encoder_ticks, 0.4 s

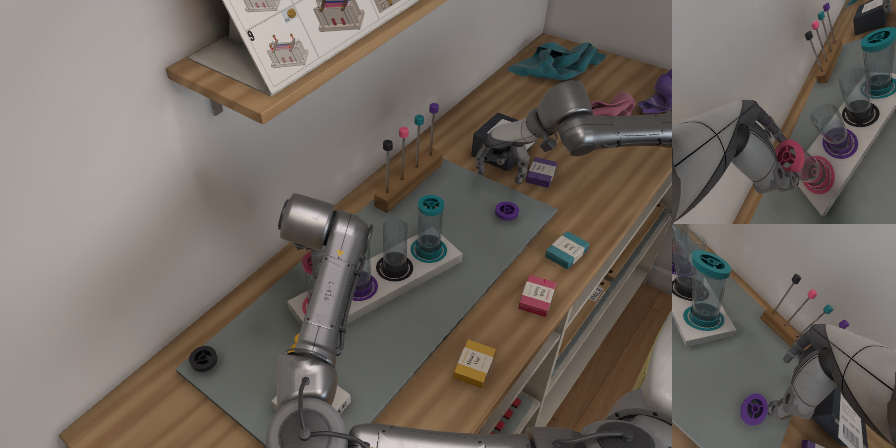R joints 35 80 -24 129 66 -74 45, 580 -358 135, 0 0 -100, 98 18 0, 45, tips 12 9 134, 16 93 136, 7 47 80, -11 43 71. L joints 77 53 -57 102 77 -68 26, 711 111 178, 0 0 -100, -77 64 0, 32, tips 13 -15 134, 16 -79 135, 7 -49 68, -11 -47 60. Torso joints 646. Base. Camera 92 701 1084, 50 -52 -69, -76 -64 -6
2450,2962,1778,3519,2804,1207,2560,45,12,9,134,16,93,136,7,47,80,-11,43,71,2926,2649,1404,3213,2919,1274,2349,32,13,-15,134,16,-79,135,7,-49,68,-11,-47,60,646,0,0,2048

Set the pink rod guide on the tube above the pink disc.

2450,2962,1778,3519,2804,1207,2560,45,12,9,134,16,92,136,7,47,80,-11,43,70,2926,2649,1405,3211,2919,1274,2348,36,12,-13,133,16,-83,135,7,-48,68,-11,-46,61,646,0,0,2048
